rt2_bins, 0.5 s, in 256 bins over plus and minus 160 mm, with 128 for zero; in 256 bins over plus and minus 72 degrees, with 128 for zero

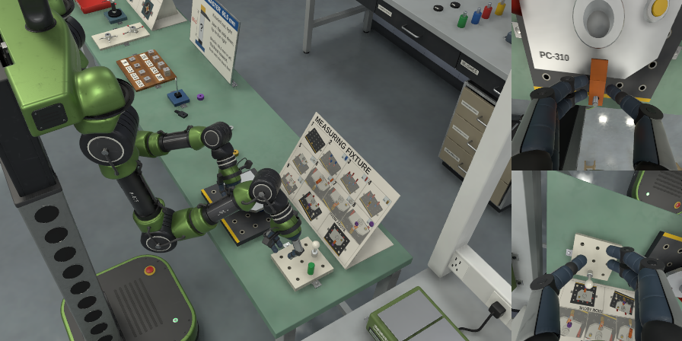R 423 -463 150, 0 0 -100, -36 93 0, 28, tips 0 -23 146, 12 22 146, -12 22 147. L 412 -161 78, 0 0 -100, 3 -100 0, 25, tips 0 22 145, 12 -20 146, -12 -20 146. Base. Camera -77 -1159 1367, 35 60 -72, 86 -50 0

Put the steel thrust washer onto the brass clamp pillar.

0 128 128 128 128 128 128 198 128 128 128 128 128 128 128 128 128 128 128 148 128 128 128 195 128 129 128 128 127 128 128 126 128 128 128 128
